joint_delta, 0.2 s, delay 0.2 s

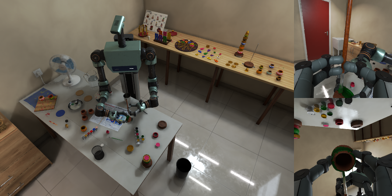R joints 17 -5 87 66 -85 -163, 543 13 191, 16 94 -30, -99 17 2, 37, tips 0 -27 145, 12 27 146, -12 27 146. L joints 9 3 103 85 -67 24, 550 38 295, 40 -92 1, -92 -40 1, 0, tips 0 10 129, 12 -7 131, -12 -8 130. Torso joints 725. Base. Camera 1446 209 1377, -69 -1 -72, 2 100 -3

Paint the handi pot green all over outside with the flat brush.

R498501500502503607485t500515495i500489497m500488497 L528567385554507423499t500484488i500516490m500512493 B500500500
